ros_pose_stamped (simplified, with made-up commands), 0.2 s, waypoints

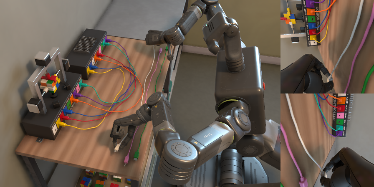R 506 -348 45, 14 -75 -64, 98 18 0, 4, tips 15 29 124, 16 54 126, 6 43 74, -10 40 66, -21 39 59. L 501 328 33, 14 75 -64, -98 18 0, 2, tips 15 -34 124, 16 -58 125, 7 -44 72, -10 -40 64, -21 -39 58. Base. Camera 275 922 930, 16 -69 -70, -97 -23 0
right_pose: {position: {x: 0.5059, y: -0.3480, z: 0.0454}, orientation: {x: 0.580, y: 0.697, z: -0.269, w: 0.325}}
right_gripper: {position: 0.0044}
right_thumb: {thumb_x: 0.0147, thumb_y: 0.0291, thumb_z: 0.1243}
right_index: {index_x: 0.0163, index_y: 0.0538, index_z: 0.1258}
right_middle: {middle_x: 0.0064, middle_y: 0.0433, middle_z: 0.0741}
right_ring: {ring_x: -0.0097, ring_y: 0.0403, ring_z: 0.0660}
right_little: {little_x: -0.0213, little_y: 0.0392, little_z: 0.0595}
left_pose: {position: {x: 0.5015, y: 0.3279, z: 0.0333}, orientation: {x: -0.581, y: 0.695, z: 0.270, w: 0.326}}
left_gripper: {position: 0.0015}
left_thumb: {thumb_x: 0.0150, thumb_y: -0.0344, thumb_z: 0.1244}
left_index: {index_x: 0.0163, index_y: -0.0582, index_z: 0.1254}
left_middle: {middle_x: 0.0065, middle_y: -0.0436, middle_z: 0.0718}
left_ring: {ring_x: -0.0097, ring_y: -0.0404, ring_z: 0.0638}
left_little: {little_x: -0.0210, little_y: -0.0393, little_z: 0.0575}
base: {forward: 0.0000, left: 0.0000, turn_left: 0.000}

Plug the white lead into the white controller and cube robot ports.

right_pose: {position: {x: 0.5608, y: -0.2797, z: 0.0820}, orientation: {x: 0.447, y: 0.789, z: -0.207, w: 0.367}}
right_gripper: {position: 0.0000}
right_thumb: {thumb_x: 0.0166, thumb_y: 0.0413, thumb_z: 0.1213}
right_index: {index_x: 0.0183, index_y: 0.0438, index_z: 0.1218}
right_middle: {middle_x: 0.0064, middle_y: 0.0434, middle_z: 0.0687}
right_ring: {ring_x: -0.0097, ring_y: 0.0403, ring_z: 0.0617}
right_little: {little_x: -0.0203, little_y: 0.0402, little_z: 0.0547}
left_pose: {position: {x: 0.5622, y: 0.3250, z: 0.0583}, orientation: {x: -0.448, y: 0.788, z: 0.203, w: 0.369}}
left_gripper: {position: 0.0008}
left_thumb: {thumb_x: 0.0161, thumb_y: -0.0426, thumb_z: 0.1222}
left_index: {index_x: 0.0167, index_y: -0.0507, index_z: 0.1233}
left_middle: {middle_x: 0.0066, middle_y: -0.0438, middle_z: 0.0672}
left_ring: {ring_x: -0.0097, ring_y: -0.0403, ring_z: 0.0591}
left_little: {little_x: -0.0210, little_y: -0.0393, little_z: 0.0548}
base: {forward: 0.0002, left: 0.0000, turn_left: 0.000}
